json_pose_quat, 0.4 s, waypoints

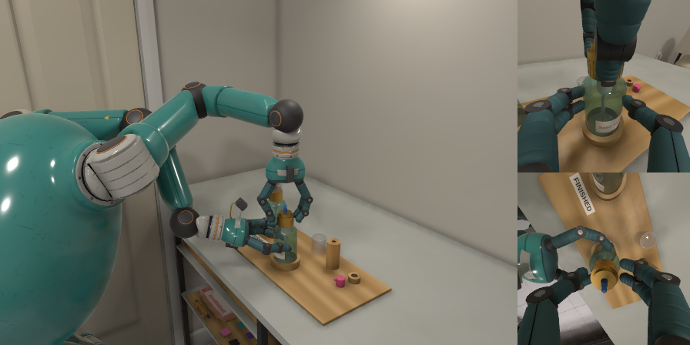R 357 -428 135, 0 1 -100, 75 -66 -1, 45, tips 0 -31 145, 12 30 147, -12 31 147. L 352 -428 73, 62 -75 -23, -77 -64 -1, 50, tips 0 34 145, 12 -33 146, -12 -33 146. Camera -326 -880 533, 75 57 -33, 61 -80 -1
{"right": {"position": [0.357, -0.428, 0.135], "rotation": [0.004, -0.911, -0.412, 0.000], "gripper": 0.045, "thumb": [0.000, -0.031, 0.145], "index": [0.012, 0.030, 0.147], "middle": [-0.012, 0.031, 0.147]}, "left": {"position": [0.352, -0.428, 0.073], "rotation": [0.261, 0.708, -0.336, 0.563], "gripper": 0.050, "thumb": [0.000, 0.034, 0.145], "index": [0.012, -0.033, 0.146], "middle": [-0.012, -0.033, 0.146]}}

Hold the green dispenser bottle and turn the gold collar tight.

{"right": {"position": [0.354, -0.428, 0.136], "rotation": [0.005, -0.645, -0.764, -0.002], "gripper": 0.046, "thumb": [0.000, -0.032, 0.145], "index": [0.012, 0.031, 0.147]}, "left": {"position": [0.352, -0.428, 0.072], "rotation": [0.262, 0.708, -0.336, 0.564], "gripper": 0.035, "thumb": [0.000, 0.012, 0.140], "index": [0.012, -0.015, 0.143], "middle": [-0.012, -0.014, 0.142]}}
